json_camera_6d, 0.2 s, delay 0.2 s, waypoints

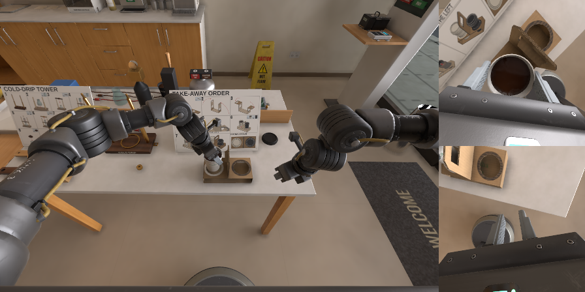R 214 97 625, -14 36 92, 90 -33 27, 27. L -22 35 751, 32 45 83, 51 66 -55, 79. Base. Head 0 50. Camera 734, 0 -64 -77
{"right": {"position": [0.214, 0.097, 0.625], "rotation": [-0.400, -0.872, 0.283, 0.905, -0.328, 0.271], "gripper": 0.027}, "left": {"position": [-0.022, 0.035, 0.751], "rotation": [0.800, -0.600, 0.014, 0.506, 0.661, -0.554], "gripper": 0.079}, "base": [0.000, 0.000, 0.000], "head": [0.000, 0.871]}

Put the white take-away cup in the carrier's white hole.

{"right": {"position": [0.213, 0.097, 0.624], "rotation": [-0.401, -0.872, 0.282, 0.905, -0.328, 0.271], "gripper": 0.027}, "left": {"position": [-0.020, 0.058, 0.780], "rotation": [0.796, -0.605, 0.013, 0.510, 0.659, -0.552], "gripper": 0.076}, "base": [0.000, 0.000, 0.000], "head": [0.003, 0.871]}
